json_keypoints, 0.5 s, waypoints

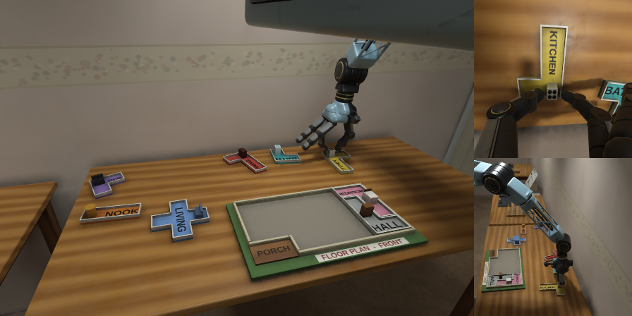R 802 -318 54, 1 6 -100, 8 99 6, 32, tips 0 -29 176, 30 125 157, 0 26 178, -30 124 157. Camera -4 286 491, 85 -24 -47, -27 -96 1
{"arm": {"points": [801.4, -324.9, 173.8, 800.3, -343.6, 52.5, 804.6, -292.3, 55.5], "thumb": [0.0, -28.9, 175.8], "index": [30.3, 124.6, 156.9], "middle": [0.0, 26.0, 178.2], "ring": [-30.3, 124.5, 157.3]}}

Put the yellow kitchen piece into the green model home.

{"arm": {"points": [801.4, -324.7, 162.9, 801.9, -328.1, 42.6, 803.5, -307.9, 43.7], "thumb": [0.0, 6.0, 162.2], "index": [30.3, 116.5, 164.0], "middle": [0.0, -21.2, 154.8], "ring": [-30.3, 115.7, 165.0]}}
